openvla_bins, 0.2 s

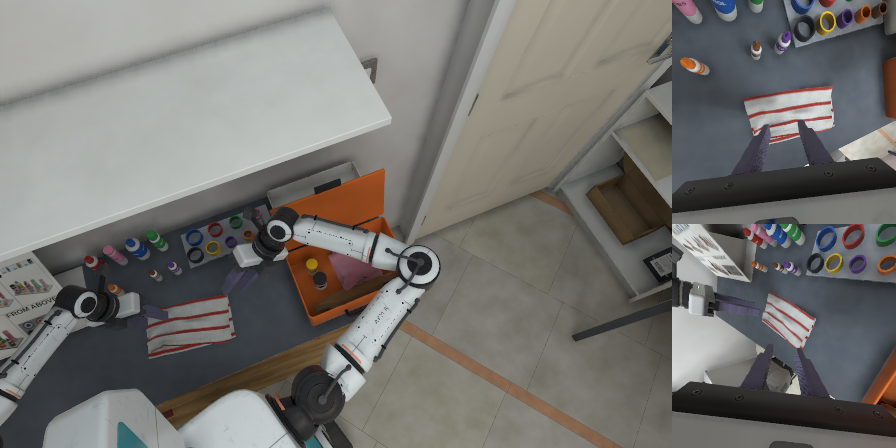R -255 158 1109, -55 61 57, 67 -9 74, 40. L -483 251 1170, 26 34 91, 94 -31 -15, 51. Base. Camera 1281, -1 -40 -91

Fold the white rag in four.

128 128 128 128 128 128 80 129 128 128 128 128 128 102 128 128 113
